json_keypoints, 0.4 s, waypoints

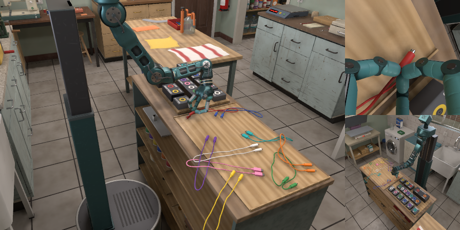R 438 -97 933, -46 2 -89, -41 88 23, 3, tips 0 -12 136, 7 4 135, -9 5 137. Base. Camera -161 -1193 1717, 33 77 -54, 92 -39 1
{"arm": {"points": [492.4, -98.7, 1040.1, 442.4, -106.9, 930.6, 432.8, -86.2, 936.0], "thumb": [0.0, -12.3, 136.4], "index": [6.8, 3.9, 134.5], "middle": [-8.6, 4.9, 136.8]}, "base": [0.0, 0.0, 0.000]}

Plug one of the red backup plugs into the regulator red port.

{"arm": {"points": [487.5, -87.5, 1050.7, 436.9, -99.2, 942.1, 428.1, -81.7, 946.1], "thumb": [0.0, -5.7, 132.4], "index": [0.9, 1.0, 131.1], "middle": [0.5, -0.1, 130.3]}}
